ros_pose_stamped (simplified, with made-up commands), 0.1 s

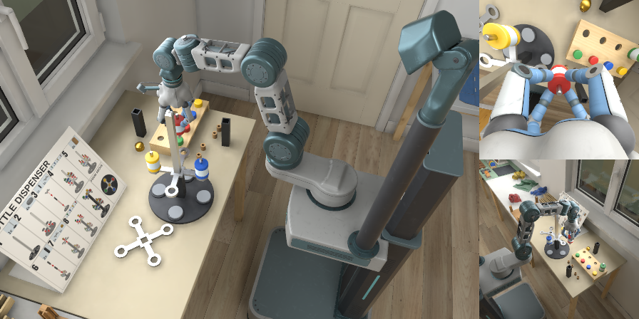R 594 -63 256, 1 0 -100, -43 -90 0, 36, tips 0 -27 155, 27 0 156, 0 28 156, -27 0 156. Base. Camera 136 819 1281, 16 -60 -78, -96 -29 2
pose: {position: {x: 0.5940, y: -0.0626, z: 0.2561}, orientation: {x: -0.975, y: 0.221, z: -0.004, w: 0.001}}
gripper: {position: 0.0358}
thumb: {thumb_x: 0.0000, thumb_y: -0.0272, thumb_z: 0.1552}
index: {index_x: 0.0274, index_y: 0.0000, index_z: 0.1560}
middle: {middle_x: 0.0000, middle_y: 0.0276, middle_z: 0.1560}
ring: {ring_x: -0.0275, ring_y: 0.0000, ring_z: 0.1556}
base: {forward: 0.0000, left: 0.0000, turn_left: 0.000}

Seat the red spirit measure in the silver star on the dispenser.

pose: {position: {x: 0.5743, y: -0.0327, z: 0.2626}, orientation: {x: -0.958, y: 0.287, z: 0.001, w: 0.002}}
gripper: {position: 0.0208}
thumb: {thumb_x: 0.0000, thumb_y: -0.0059, thumb_z: 0.1444}
index: {index_x: -0.0071, index_y: 0.0000, index_z: 0.1356}
middle: {middle_x: 0.0000, middle_y: -0.0068, middle_z: 0.1357}
ring: {ring_x: 0.0063, ring_y: 0.0000, ring_z: 0.1357}
